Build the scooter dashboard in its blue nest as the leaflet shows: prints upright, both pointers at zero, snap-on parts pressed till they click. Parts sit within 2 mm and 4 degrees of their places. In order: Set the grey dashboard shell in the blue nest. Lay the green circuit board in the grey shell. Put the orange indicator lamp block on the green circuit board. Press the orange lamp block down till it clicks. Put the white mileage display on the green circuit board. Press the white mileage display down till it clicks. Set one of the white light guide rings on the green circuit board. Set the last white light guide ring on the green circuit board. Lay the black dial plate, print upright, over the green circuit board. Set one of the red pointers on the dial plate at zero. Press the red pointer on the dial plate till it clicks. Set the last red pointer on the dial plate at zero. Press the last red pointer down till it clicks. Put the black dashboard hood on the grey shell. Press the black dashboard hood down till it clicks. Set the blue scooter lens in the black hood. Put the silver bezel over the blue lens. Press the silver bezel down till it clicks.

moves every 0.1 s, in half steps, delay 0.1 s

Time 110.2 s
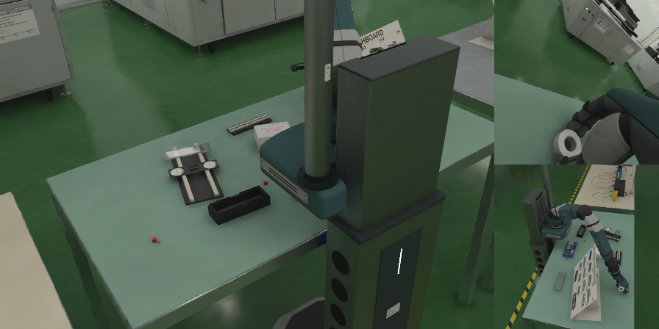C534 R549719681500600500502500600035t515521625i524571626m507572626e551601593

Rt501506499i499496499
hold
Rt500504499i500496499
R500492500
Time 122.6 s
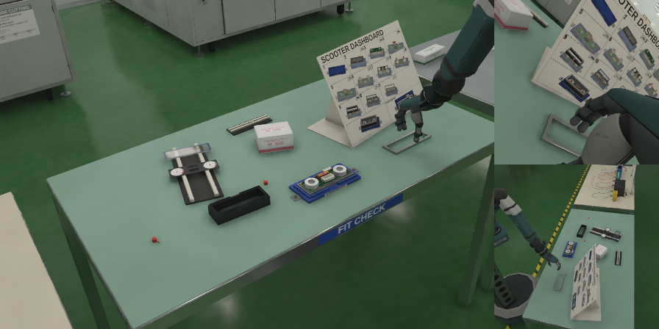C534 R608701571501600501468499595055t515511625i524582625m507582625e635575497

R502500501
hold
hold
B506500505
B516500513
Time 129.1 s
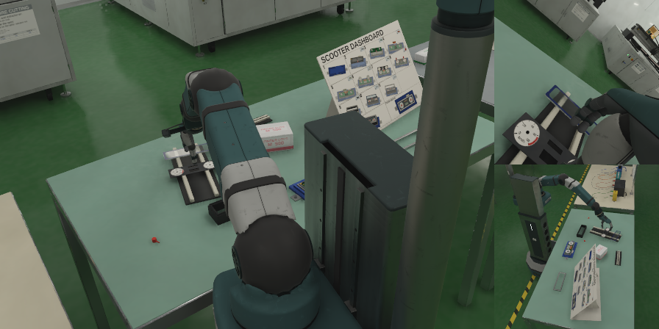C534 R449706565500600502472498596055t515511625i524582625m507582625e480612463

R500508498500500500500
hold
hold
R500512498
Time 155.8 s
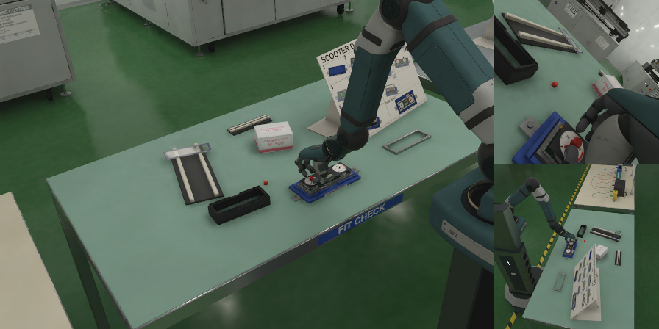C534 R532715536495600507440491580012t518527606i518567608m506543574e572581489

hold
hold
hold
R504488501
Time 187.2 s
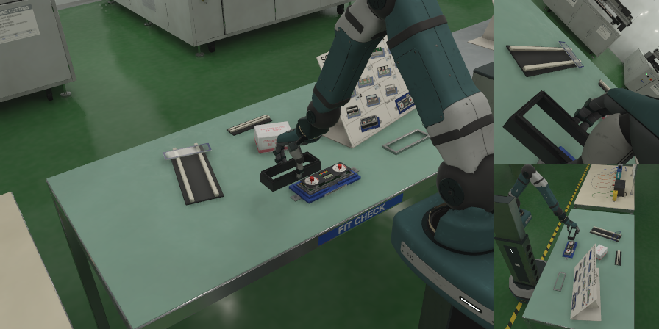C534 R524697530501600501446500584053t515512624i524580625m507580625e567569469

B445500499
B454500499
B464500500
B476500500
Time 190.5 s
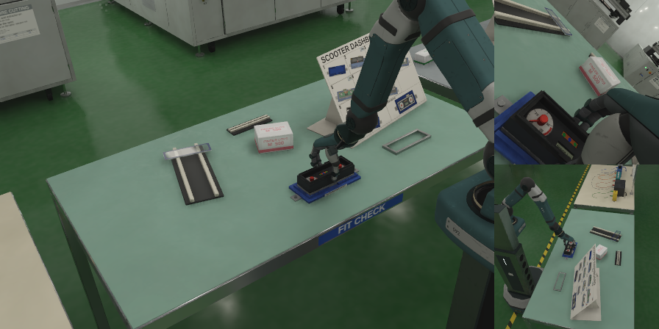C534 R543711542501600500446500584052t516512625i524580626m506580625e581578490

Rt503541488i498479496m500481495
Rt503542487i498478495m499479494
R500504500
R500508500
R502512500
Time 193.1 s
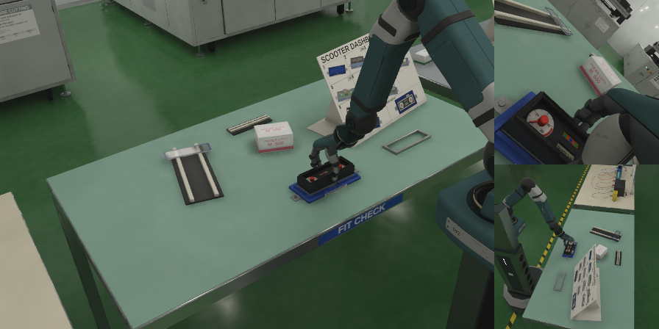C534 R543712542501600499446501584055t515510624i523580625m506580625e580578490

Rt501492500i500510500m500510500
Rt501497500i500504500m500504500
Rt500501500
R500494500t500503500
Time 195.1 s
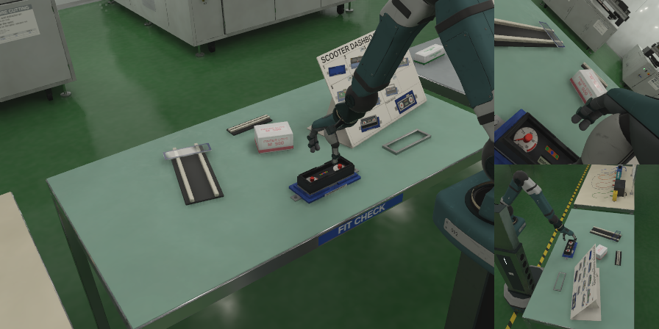C534 R540696540501600499446501584066t515506624i523587625m506588625e582569478

B549500499
B558500499
B563500499
B566500499
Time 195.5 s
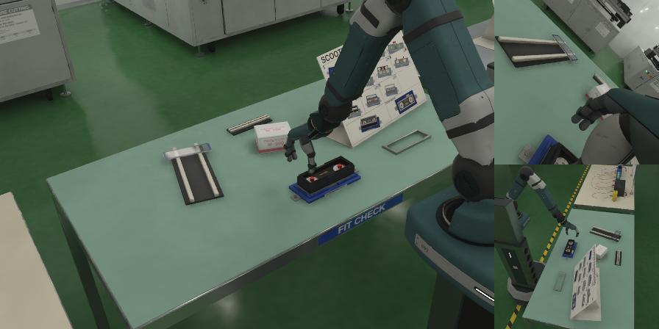C534 R520696528501600499447501585066t515506624i523587625m506588625e563569467

B565500499
B561500499
B554500499
B544500499
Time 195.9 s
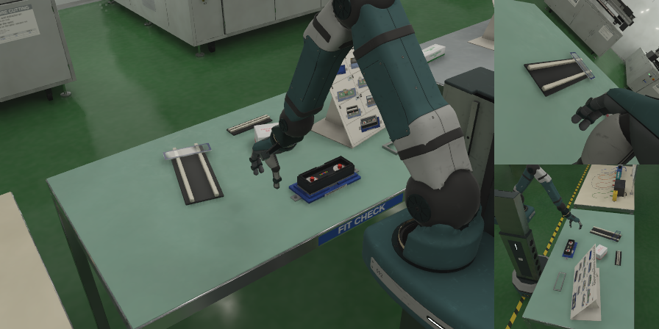C534 R500696517501600499447501585066t515506624i523587625m506588625e545569457

B533500499
B519500500
B509500498
B507500491
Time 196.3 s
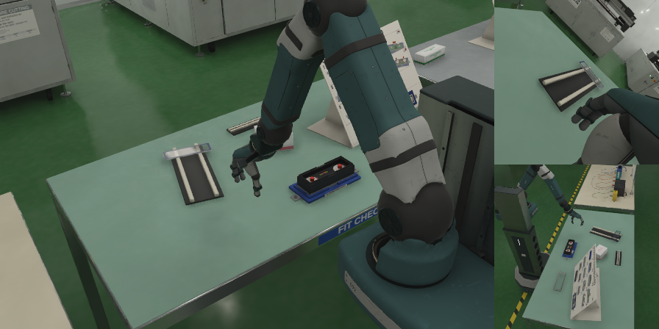C534 R490696511501600499447501585066t515506624i523587625m506588625e533569449

B514500478
B523499464
R498500499 B532498451
B540498441
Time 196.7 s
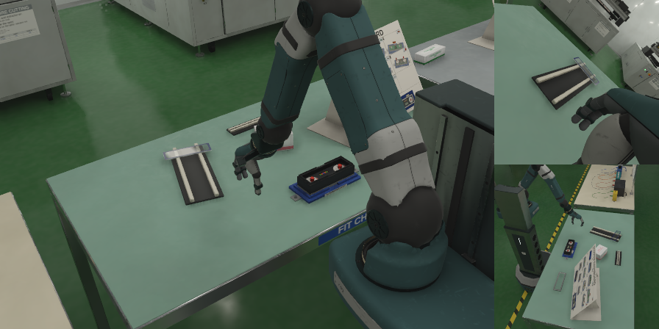C534 R492696514501600499455501589066t515506624i523587625m506588625e528569449

B546497434
R498500500 B550497427
B552496422
B553496421
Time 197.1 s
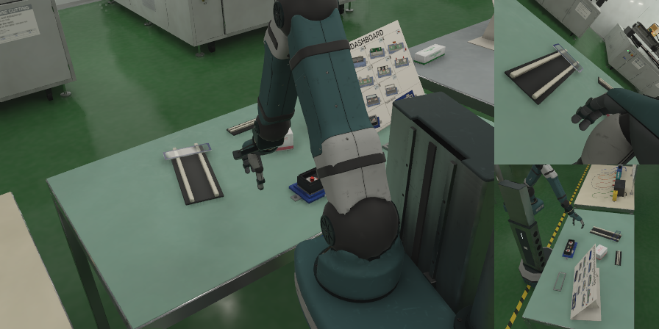C534 R496696521501600499475501597066t515506624i523587625m506588625e518569449

B552496423
B550496428
B546497433
B540497442
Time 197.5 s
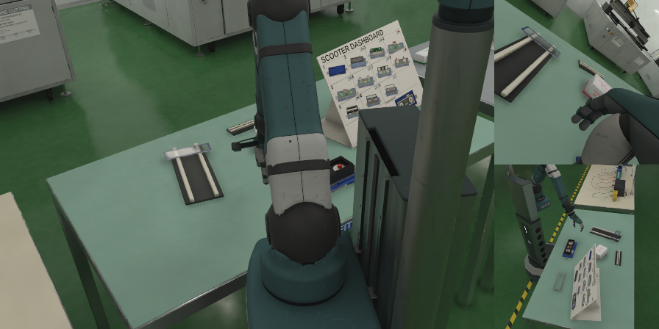C534 R502696525501600499494501600066t515506624i523587625m506588625e510569451

B533498452
R502500500 B525498464
B517499477
R500500500 B508499489
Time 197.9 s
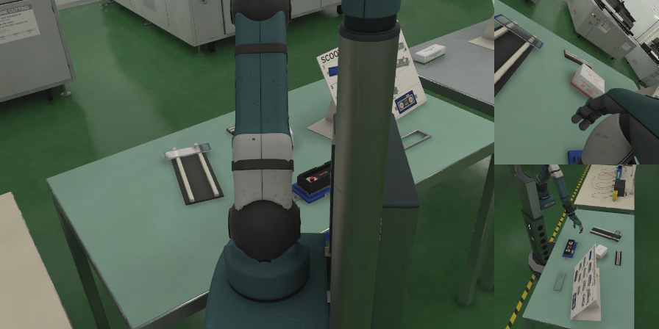C534 R505696528500600499507501600066t515506624i523587625m506588625e504569453

R500500500
hold
hold
hold
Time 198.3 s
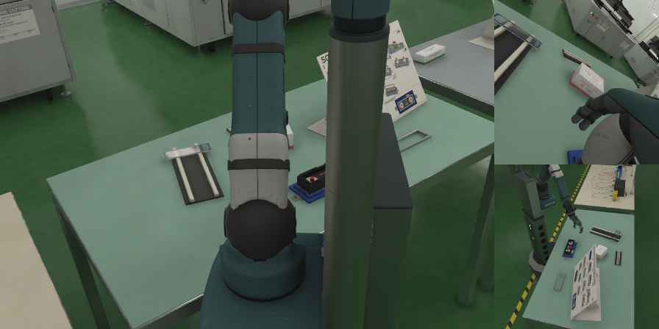C534 R505696528500600499508501600066t515506624i523587625m506588625e502569454

R483500514500496500500t500505500i500496500m500495500 B500500500
R467502533500492500500i500495500
R448504551500488500500
R435504563500486500500t500507500i500497500m500497500
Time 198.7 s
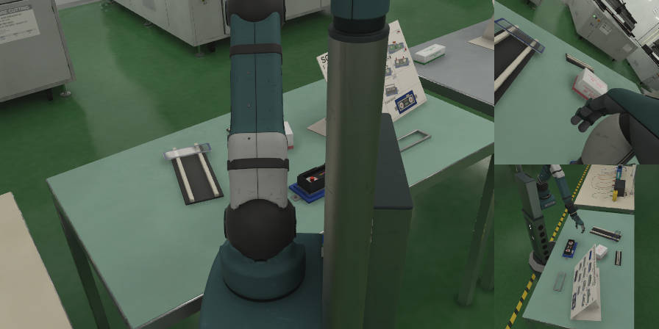C534 R501697533500600499504501600058t515510624i523584625m506583625e501570455

R424502571502484500500t500501500i501500500m501500500
R417502575502484501500i501500500
R415504577502486501500
R415504577502486501500
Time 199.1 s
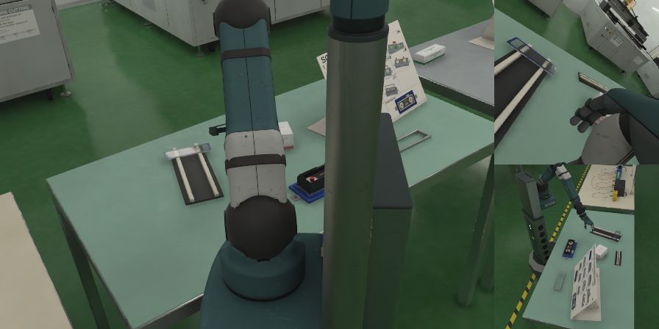C534 R483698550500600499492501600055t515512624i524583625m507583625e493578464

R415504575502486501500
R415504575502486501500m499499500
R415504577502488501500
R415504577502488501500
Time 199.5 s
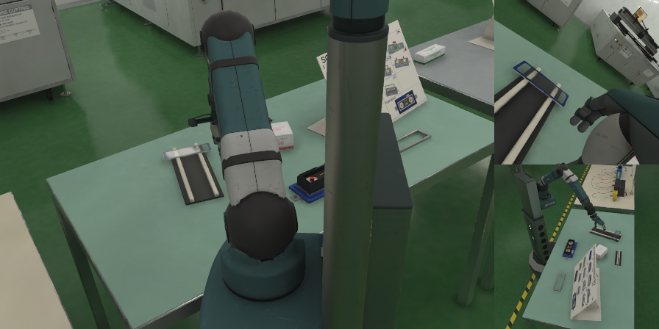C534 R466698566500600500482500598056t515512624i524583625m506582625e486589472

R417502577502490501500
R421504574502490501500
R426508569502492501500
R432514561502492501500
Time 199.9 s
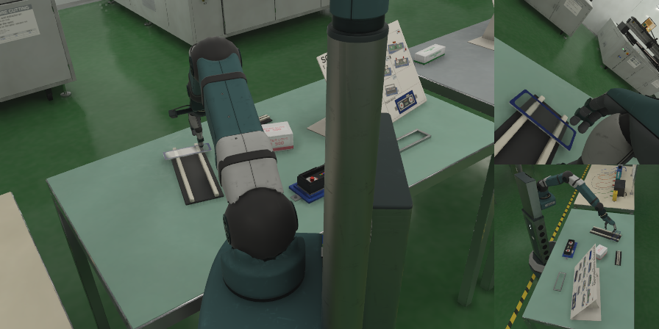C534 R450700581500600500476500597055t515512624i524583625m506582625e479604479

R449524547
R465534533502496501500
R482536519
R494534508
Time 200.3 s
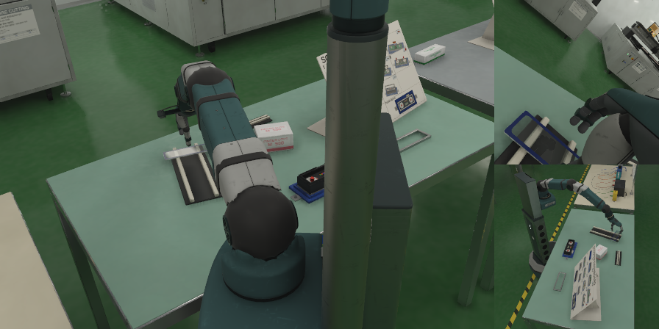C534 R442706589500600501473499596055t515512624i524583625m506582625e475620483

R500520500
hold
hold
hold
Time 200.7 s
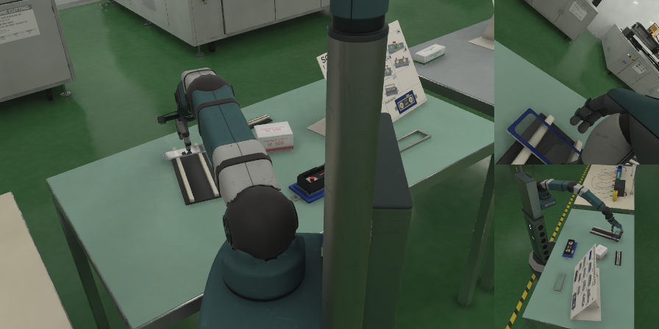C534 R442708589500600501473499596055t515512624i524583625m506582625e475621483

R500520500502498500500
R498538499
R498542499
R500532500
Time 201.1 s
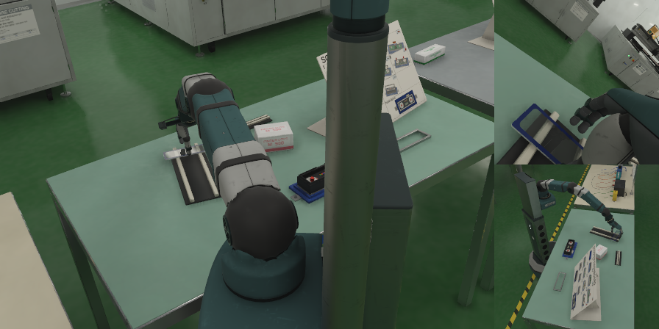C534 R441714589500600502472498596055t515512624i524583625m506582625e475625484

R500518500
R500506500
hold
hold
Rt500505500i499495500m500495500
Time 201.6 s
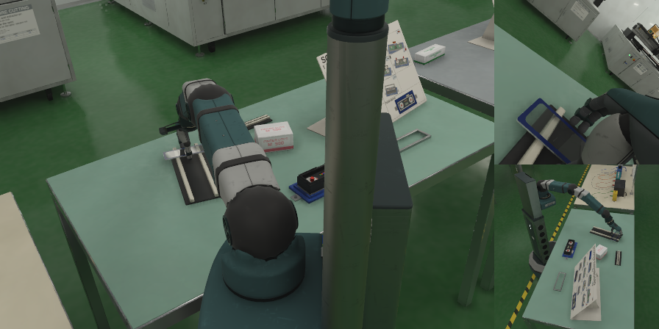C534 R441716589500600502472498596055t515512624i524583625m506582625e475627484

hold
Rt500505500i500495500m500495500
Rt500504500i500495500m500495500
Rt500504500i500495500
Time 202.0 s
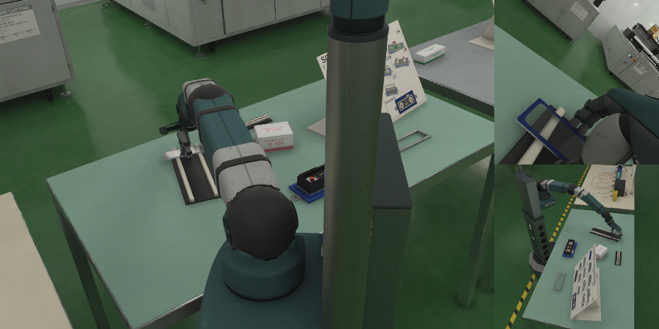C534 R441716589500600502472498596045t515517624i524577626m506576625e475627484

Rt499500500i500499500m501500500
Rt500503500i500499500m500499500
hold
Rt501505500i500498500m500498500
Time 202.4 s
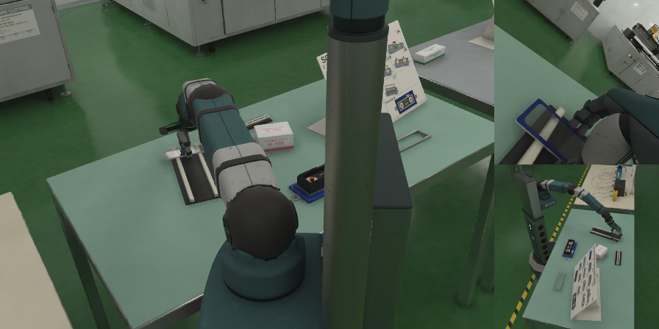C534 R441716589500600502472498596043t515517624i524576626m506576626e475627484

Rm500497499
R500492500i500497499
R500480500
R505464495
R517450486
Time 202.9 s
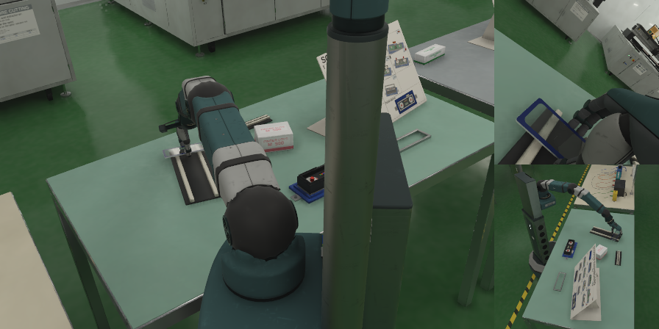C534 R441714589500600502472498596043t516517625i524575625m506575625e475626484

R537446473500504500500
R560454457500508500500
R573464444498510500500
R580470438498510499500
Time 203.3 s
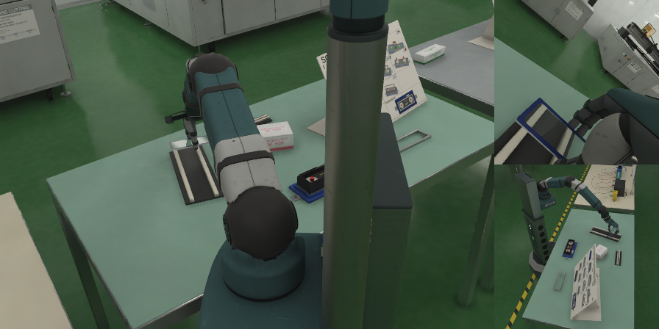C534 R452703581500600503477497597043t516517625i524575625m506575625e480604479

R584472437498510499500
R584474439500512500500
R579476442498512500500
R572480448498510499500
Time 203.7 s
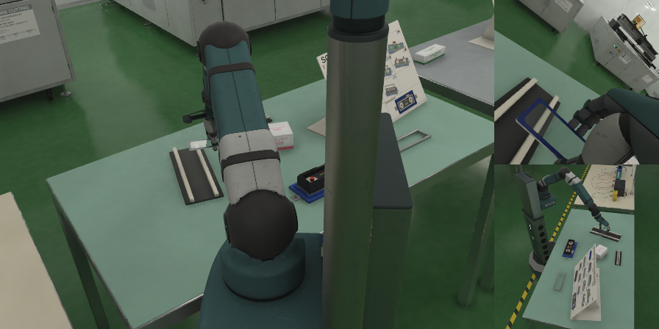C534 R469697568500600503485497599043t516517625i524575625m506575625e487589472

R561482455498508499500
R553486463498508500500
R544488469498508500500
R534490478
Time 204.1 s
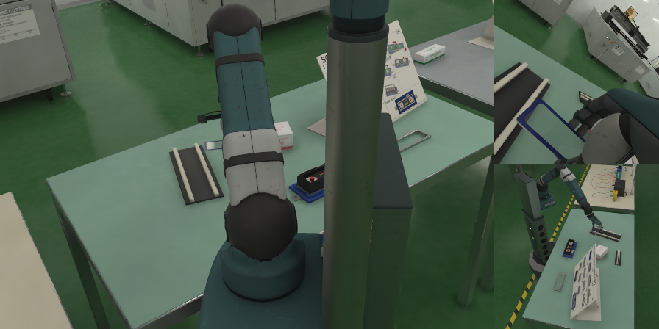C534 R479695560500600503490497599043t516517625i524575625m506575625e491582468

R523492484500502498500
R513498493500502500500
hold
hold
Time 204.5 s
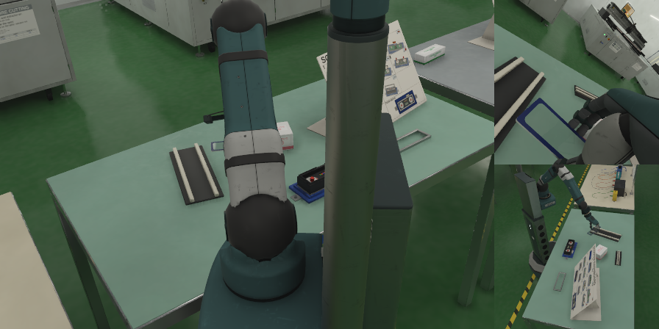C534 R483694558500600502492498600043t516517625i524575625m506575625e493579465

hold
B498500501
B493500504
B485500508
R502498500 B476500513
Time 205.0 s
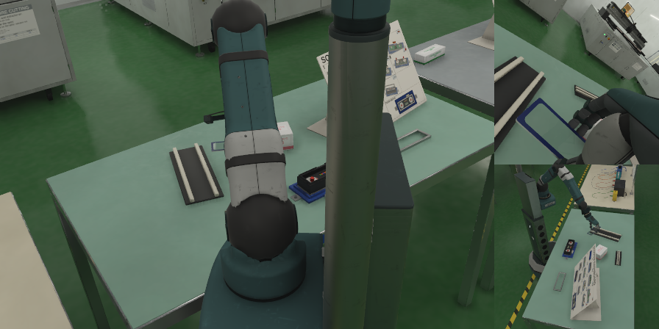C534 R483694557500600502491498600043t516517625i524575625m506575625e496580465

B467500517
B459499521
R500500500 B452499524
B446499527
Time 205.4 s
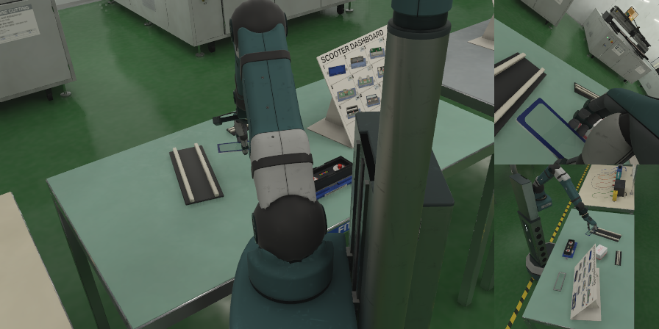C534 R488693555500600502487498599043t516517625i524575625m506575625e504579463

B441499530
B436498534
B432498537
R500500498 B429497538
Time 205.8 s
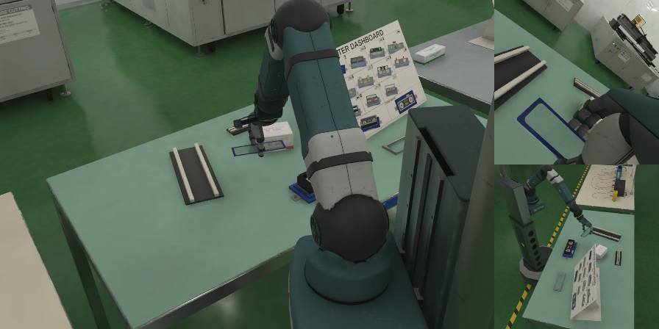C534 R501694550500600502477498597043t516517625i524575625m506575625e528580460

B426497538
B426497538
B426498537
B427497537
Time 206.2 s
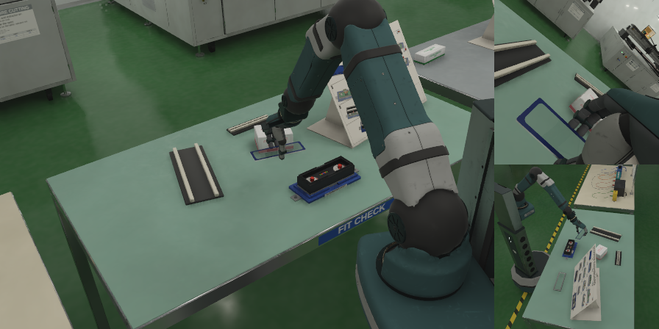C534 R515694545499600502466498594043t516517625i524575625m506575625e552579459

B428497537
B432498536
B436498532
R498500500 B441498531
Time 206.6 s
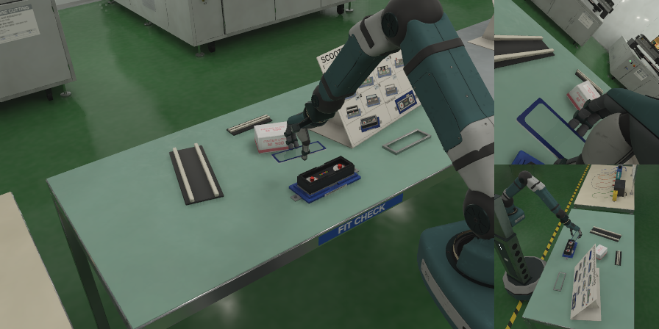C534 R527693543499600502457498590043t516517625i524575625m506575625e569579461

B447498528
B454499523
R498500500 B460499519
B468499516
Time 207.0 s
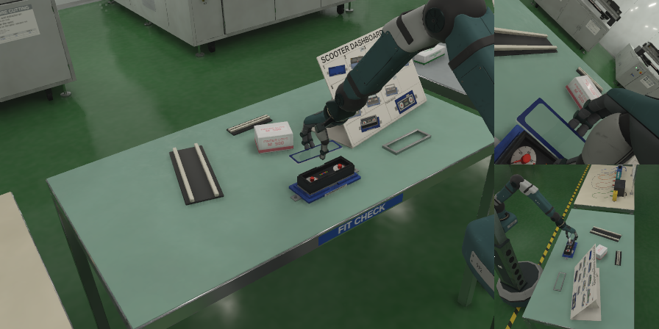C534 R539693542499600502450498586043t516517625i524575625m506575625e590579464

R500500500 B476499513
R500500500 B485500507
B493500503
hold
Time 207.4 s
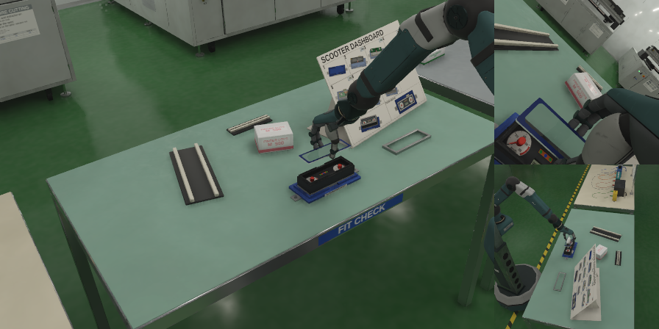C534 R544693543499600502447498585043t516517625i524575625m506575625e595579466

hold
hold
hold
R500516500 B500500500
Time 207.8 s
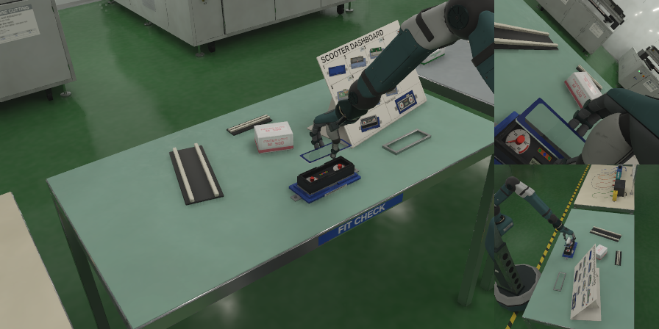C534 R543693543499600502447498585043t516517625i524575625m506575625e595579466

R500532498498498499500
R501542498497498497500
R502542500497498497500
R502536500
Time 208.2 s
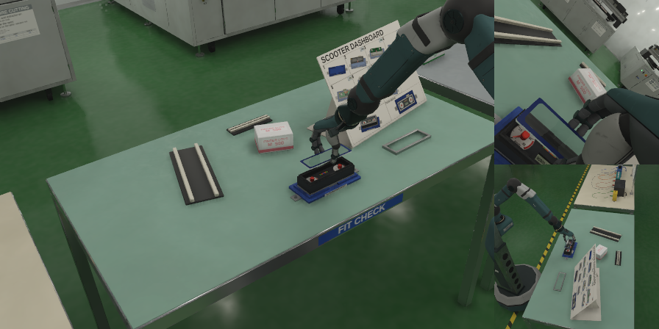C534 R544699542500600501446499584043t516517625i524575625m506575625e594582468

R500528500
hold
R500504500
hold
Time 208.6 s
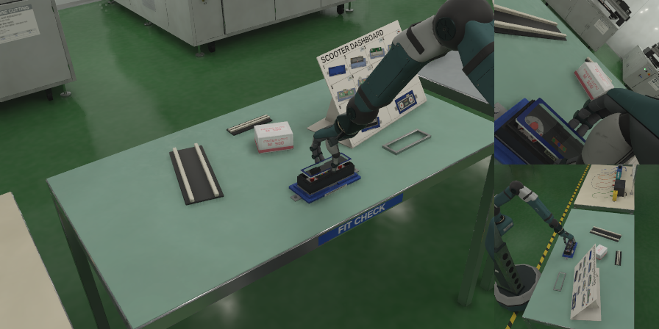C534 R544705542501600500446500584043t516517625i524575625m506575625e593586470

R500500500500500498500
R500500500
hold
R500500498500500500500
